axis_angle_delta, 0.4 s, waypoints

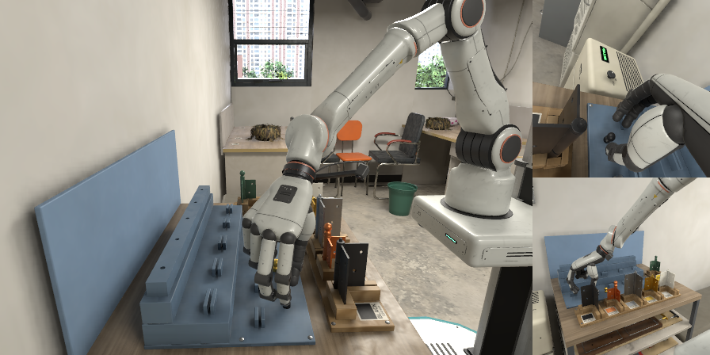R 622 309 8, 5 7 -100, 50 86 8, 40, tips 22 36 177, 34 98 178, 9 97 178, -14 57 94, -31 55 84. Base. Camera 675 801 359, -3 -96 -29, -100 4 0

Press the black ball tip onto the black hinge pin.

position: -0.3 -0.1 -2.2; rotation: 0.91 0.42 0.07 0.4; gripper: 2.7; thumb: 0.0 0.7 0.0; index: 0.0 -0.7 0.0; middle: 0.0 -0.7 0.0; ring: 0.0 0.0 -0.1; little: 0.0 0.0 0.0
base: 0.0 0.0 0.0
